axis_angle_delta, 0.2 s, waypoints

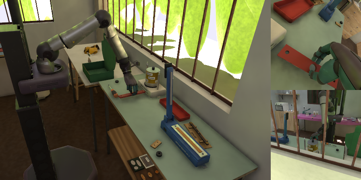R 556 -64 54, 0 0 -100, 7 -100 0, 24, tips 15 27 124, 23 66 125, 6 66 125, -10 43 56, -22 42 51. Base. Camera -1 -1207 803, 39 77 -50, 90 -43 3

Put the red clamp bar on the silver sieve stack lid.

position: -0.9 -1.0 2.2; rotation: 0.00 0.01 1.00 11.4; gripper: 1.0; thumb: 0.2 1.6 -0.5; index: -0.1 -0.6 -0.2; middle: -0.1 -0.7 -0.2; ring: 0.0 0.0 0.0; little: 0.0 0.0 0.0
base: 0.0 0.0 0.0
